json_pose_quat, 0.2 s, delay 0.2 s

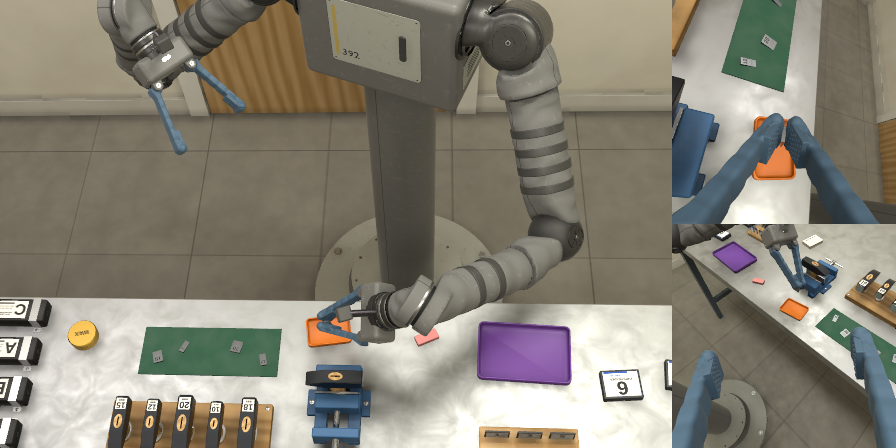R 356 -215 328, 32 73 -60, 94 -33 10, 124. L 531 77 97, 7 -73 -67, -89 -36 30, 2. Camera 1155 525 1616, -46 -29 -84, -42 90 -8
{"right": {"position": [0.356, -0.215, 0.328], "rotation": [0.221, -0.716, -0.536, -0.388], "gripper": 0.124}, "left": {"position": [0.531, 0.077, 0.097], "rotation": [0.327, 0.789, -0.464, 0.236], "gripper": 0.002}}

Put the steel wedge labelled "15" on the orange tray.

{"left": {"position": [0.513, 0.066, 0.033], "rotation": [0.375, 0.793, -0.437, 0.201], "gripper": 0.000}}
